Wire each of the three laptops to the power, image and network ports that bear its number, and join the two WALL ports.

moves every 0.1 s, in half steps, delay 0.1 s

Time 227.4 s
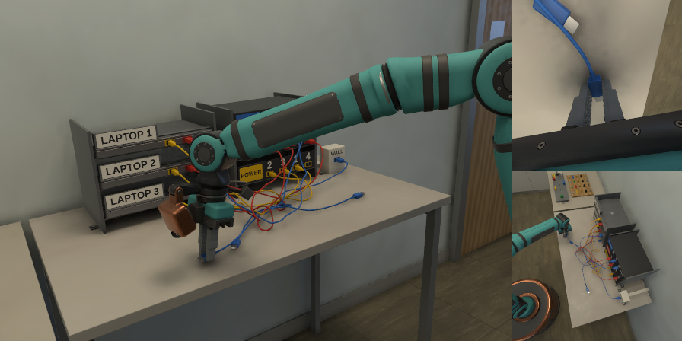C518 R465620465487599489562500421016

R492510494
R509508504498512503510
R518502509488504523504
R516496505473502544500
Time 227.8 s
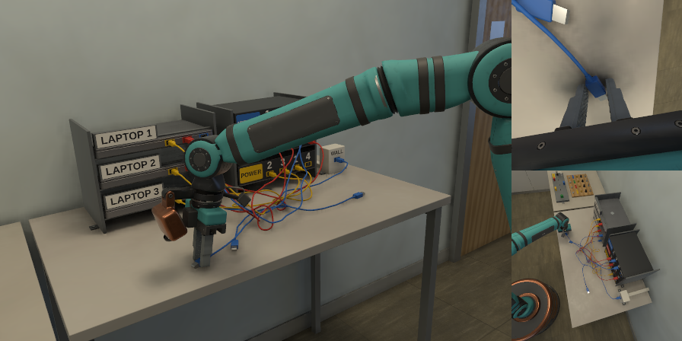C518 R464622464485598490552500415026

R511492502462500563500
R508490502457500570500
R505492503458500573500
R507490504460502569500
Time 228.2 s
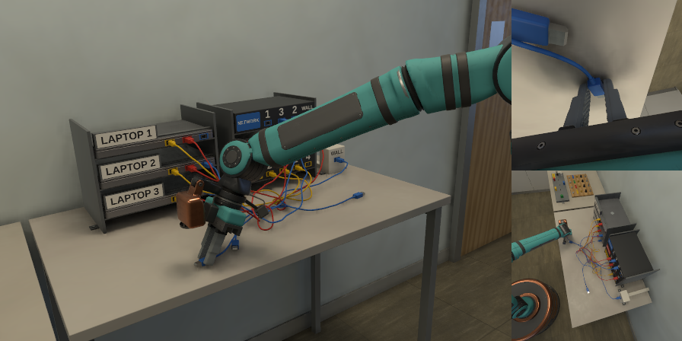C518 R465622464456585472552499415020

R504492505471502550500
R504492505484502530490
R502494501494500513490
R503498499498500503492
